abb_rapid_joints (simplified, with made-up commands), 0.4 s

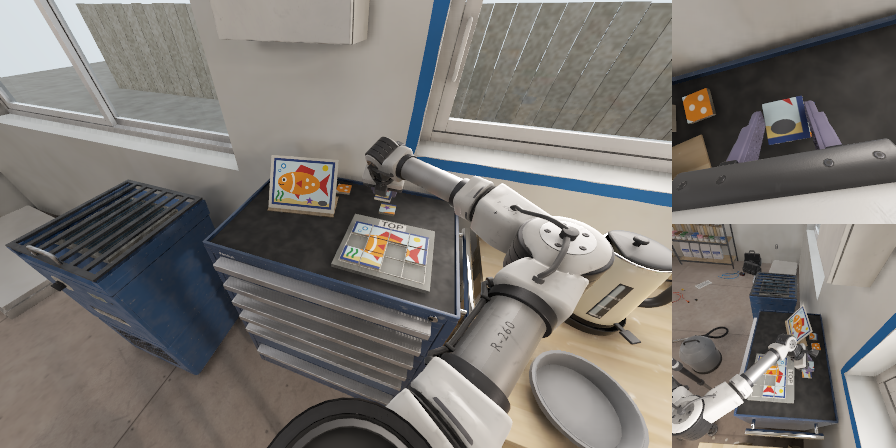R joints 49 102 -93 91 -110 67 62, 921 -59 1029, 58 -13 -81, -23 -97 -1, 49. Torso joints 668. Base. Camera 253 11 1468, 74 9 -66, 13 -99 0
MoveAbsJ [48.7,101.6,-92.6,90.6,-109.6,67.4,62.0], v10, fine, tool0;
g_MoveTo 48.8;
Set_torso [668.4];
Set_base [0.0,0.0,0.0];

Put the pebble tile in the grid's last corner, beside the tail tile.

MoveAbsJ [63.6,103.5,-89.8,111.5,-110.2,69.0,68.4], v300, fine, tool0;
g_MoveTo 38.8;
